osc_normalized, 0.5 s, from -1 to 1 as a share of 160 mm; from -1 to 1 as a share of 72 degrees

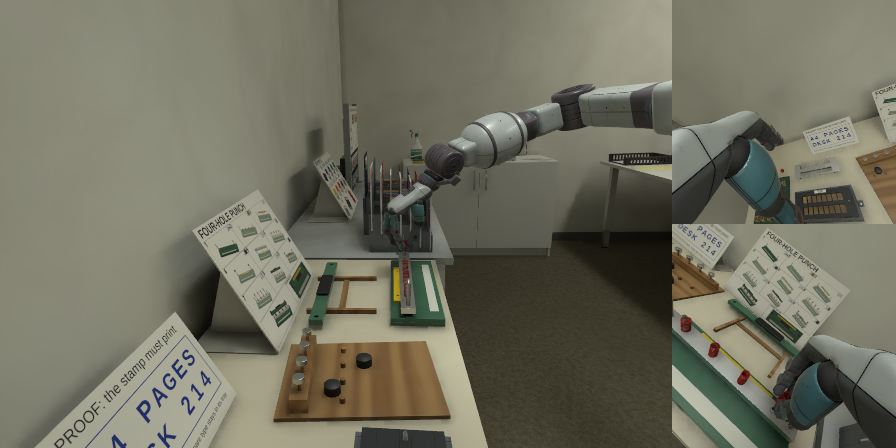R 597 -592 104, 1 0 -100, 100 0 1, 7, tips 21 42 153, 33 66 155, 9 72 154. L 724 149 590, 0 0 -100, -99 -12 0, 119, tips 22 14 152, 30 -130 154, 6 -130 154. Camera 868 541 479, -7 -96 -26, -100 8 -4

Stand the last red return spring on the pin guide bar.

[-0.007, -0.016, -0.084, 0.000, 0.000, 0.000, 1.00, 0.000, 0.000, 0.000, 0.000, 0.000, 0.000, 0.000, 0.000, 0.000, 0.000, 0.000, 0.000, 0.000, 0.000, 0.000, -1.00, 0.000, 0.000, 0.000, 0.000, 0.000, 0.000, 0.000, 0.000, 0.000]
